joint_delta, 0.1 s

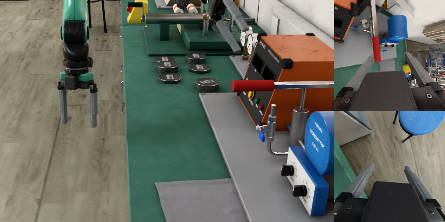R joints 0 35 19 0 -46 26, 402 -197 821, 14 0 -99, -43 -90 -6, 80. L joints -13 18 93 146 69 -67, 518 208 1087, 71 37 -60, 64 0 76, 80. Torso joints 463. Camera 1690 -106 1419, -91 11 -41, 11 99 2

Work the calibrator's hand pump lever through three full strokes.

R500509477500514500500 L500514542509547468500 T475
